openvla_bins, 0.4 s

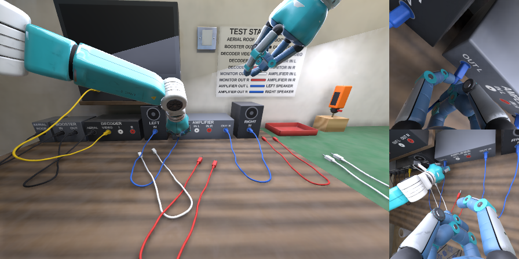R 129 -131 290, -45 54 71, 52 81 -29, 0, tips 0 17 97, 15 0 123, 0 -17 69, -15 0 123. L -62 18 529, -2 51 86, -3 -86 51, 0, tips 0 -17 96, 7 0 118, 0 16 69, -7 0 119. Base. Head 0 20. Camera 1061, 0 -94 -34

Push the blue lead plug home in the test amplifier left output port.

128 128 128 128 128 128 0 128 128 128 128 128 128 128 128 128 128 128 128 131 134 119 128 128 128 0 128 128 128 128 128 128 128 128 128 128 128 128 128 128 128 128 128
